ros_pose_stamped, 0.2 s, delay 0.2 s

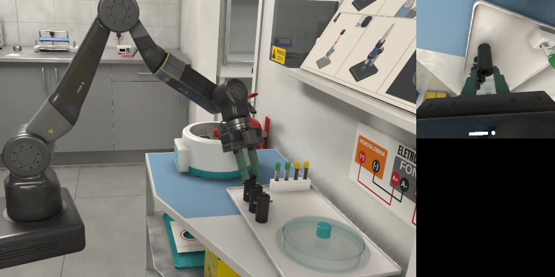R 580 -288 88, 6 -49 -87, 99 14 -1, 29. Base. Camera -16 -1128 532, 45 83 -32, 88 -46 5
pose: {position: {x: 0.5799, y: -0.2877, z: 0.0877}, orientation: {x: 0.635, y: 0.729, z: -0.170, w: 0.189}}
gripper: {position: 0.0293}
base: {forward: 0.0000, left: 0.0000, turn_left: 0.000}

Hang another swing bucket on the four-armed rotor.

pose: {position: {x: 0.5782, y: -0.2619, z: 0.1567}, orientation: {x: 0.573, y: 0.779, z: -0.153, w: 0.201}}
gripper: {position: 0.0213}
